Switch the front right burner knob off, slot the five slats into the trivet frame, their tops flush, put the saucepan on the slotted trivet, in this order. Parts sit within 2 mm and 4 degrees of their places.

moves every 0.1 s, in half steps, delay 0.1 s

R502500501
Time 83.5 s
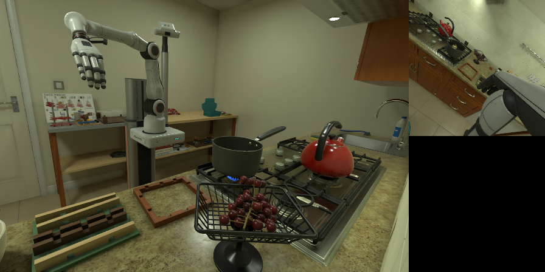C516 R376512473501600501569500427136t521485675i530648677m506649678r482650673l460647646e409460576

B504500500
B513500499
B525499498
B537499497
B547498496
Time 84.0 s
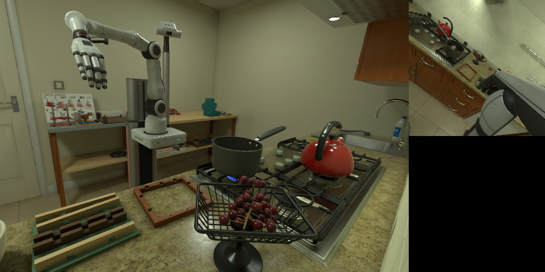C516 R382512466501600500568500427136t521484675i530648677m506649678r482650673l460647646e415460569

B555498495
B561498495
B563498495
B562498495
B561498495
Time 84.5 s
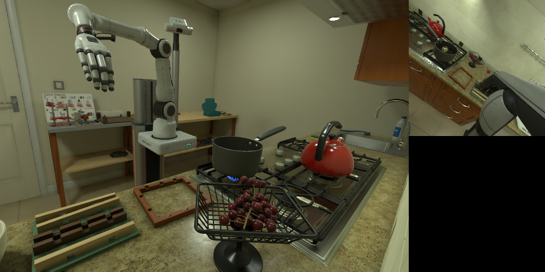C516 R399512444501600501567500426136t521484675i530648677m506649678r482650673l460647646e432460549

B556498496
B547498496
B538499497
B526500498
B514500499
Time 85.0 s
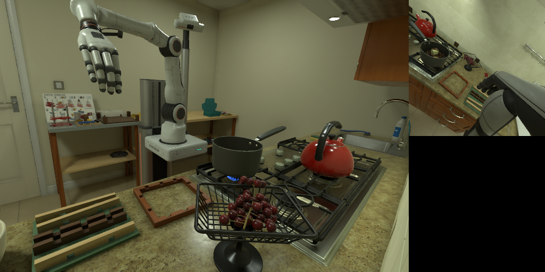C516 R415512424500600501566500425136t521484675i530648677m506649678r482650673l460647646e450460527

hold
hold
hold
hold
hold
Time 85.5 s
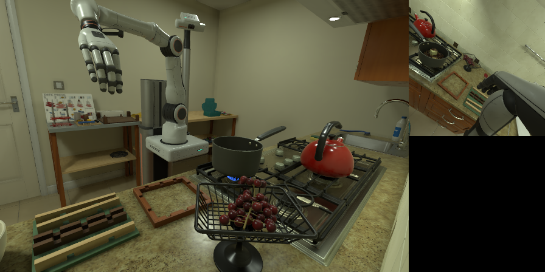C516 R416512423501600501566500425136t521484675i530648677m506649678r482650673l460647646e452460525

hold
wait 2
R502506501e500508500
R502520501e500522500
R502536501e500536500
R502546501e500542500
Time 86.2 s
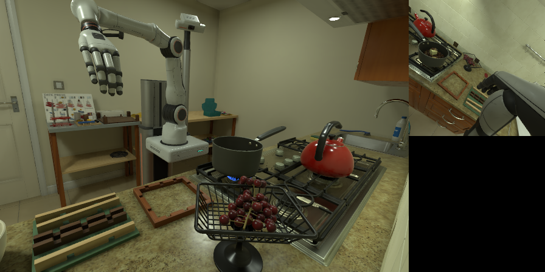C516 R416514423501600501566500425136t521484675i530648677m506649678r482650673l460647646e452462525

R502554501e500544500
R500546500e500542500
R502542501e500540500
R501538503e500540500
R501536503e500540500
